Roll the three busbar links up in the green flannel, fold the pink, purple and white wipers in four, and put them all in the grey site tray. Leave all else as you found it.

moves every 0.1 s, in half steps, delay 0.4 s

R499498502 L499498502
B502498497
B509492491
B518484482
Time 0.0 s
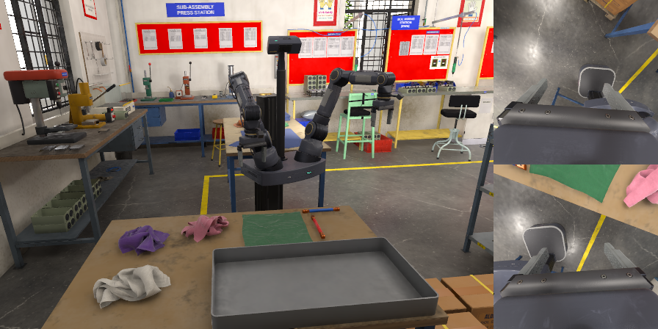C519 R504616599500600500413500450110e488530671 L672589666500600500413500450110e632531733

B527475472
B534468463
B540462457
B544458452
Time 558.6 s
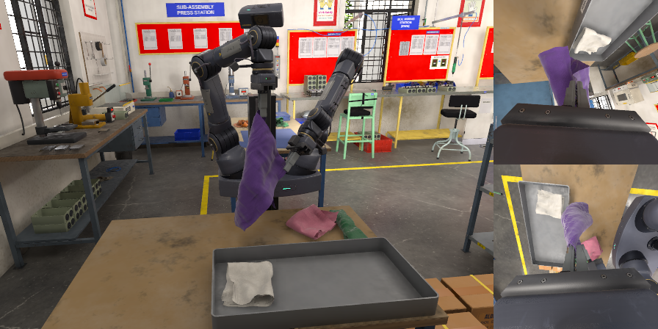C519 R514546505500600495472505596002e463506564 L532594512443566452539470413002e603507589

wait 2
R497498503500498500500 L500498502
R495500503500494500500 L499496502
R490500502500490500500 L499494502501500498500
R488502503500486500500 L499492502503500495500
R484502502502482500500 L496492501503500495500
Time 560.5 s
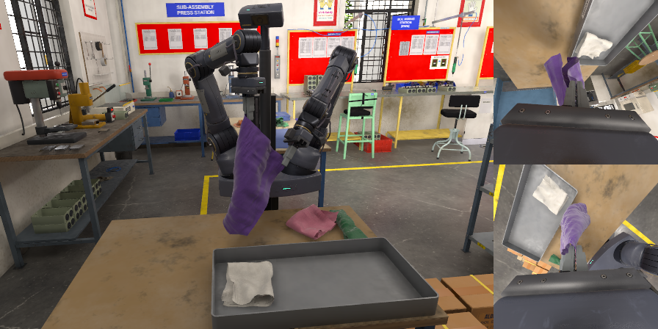C519 R502548505500600499428501569002e456506567 L530589511449576459533473410002e597504592

R468506504500464502500 L494486501504504491500
R470506503500466500500 L493486504504502493500
R470506503500466500500 L493486504504502493500
R468506504500466500500 L490486502506502492500
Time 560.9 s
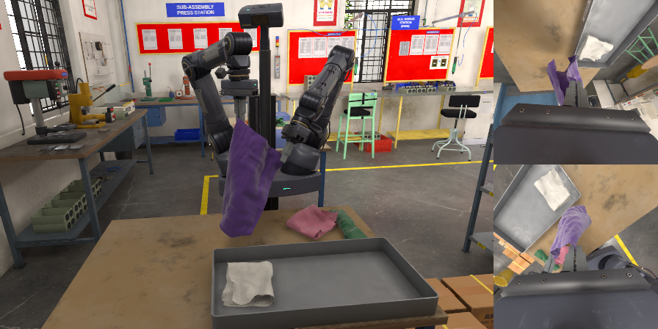C519 R495550505501600500412501547002e452506569 L529586512454581463531475408002e595504592

R466506504500466500500 L488484503506502492500
R465506507500464500500 L487482505506502490500
R465508507500464500500 L485484506506502490500
R466508506500464502500 L485484506506504492500
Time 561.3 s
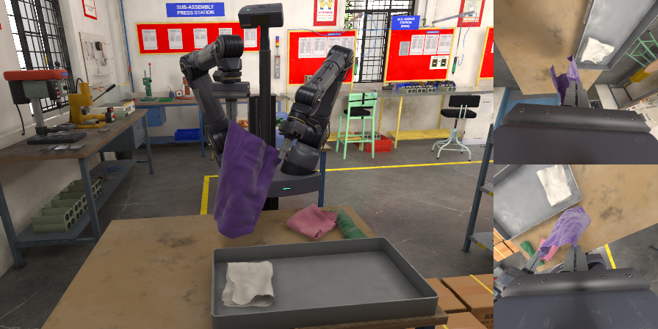C519 R489551505500600500403500526002e450506572 L528583512457584466529477407002e594504591

R465508507500462500500 L485482506506504492500
R465508507500462500500 L485482506506502492500
R463508507498462500500 L481484507506502490500
R463508507498464500500 L481484507506502490500
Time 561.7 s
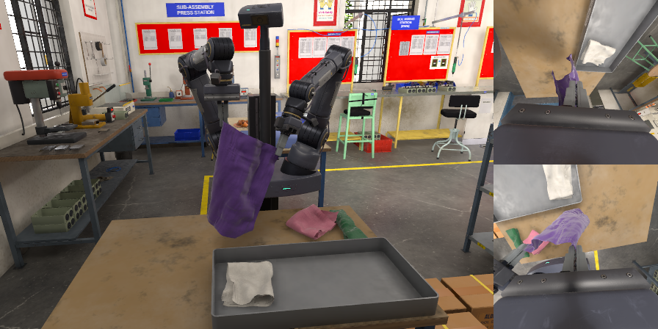C519 R482553505500600500400500501002e447506575 L526580512463588470526479406002e591503589

R463508507500464500500 L481484507506504490500
R465506507500466500500 L483484506506502492500
R466506506500466500500 L483484506504502493500
R466506506500466500500 L483486506504502493500
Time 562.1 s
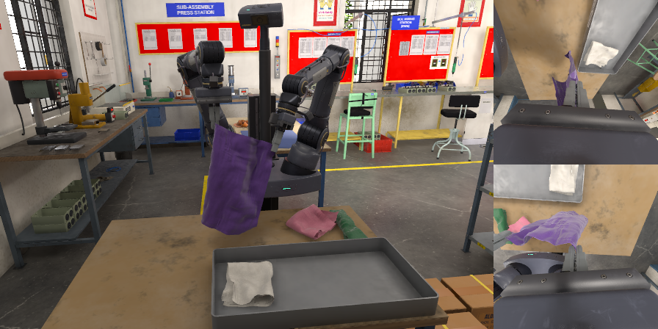C519 R474555506500600500404500472002e445506579 L522577513468591475523482404002e588503587

R468506506500468502500 L483488506506502492500
R470506505500468502500 L483488506506502492500
R471506507500470500500 L485488506504502493500
R471504507500470500500 L483488506504502493500
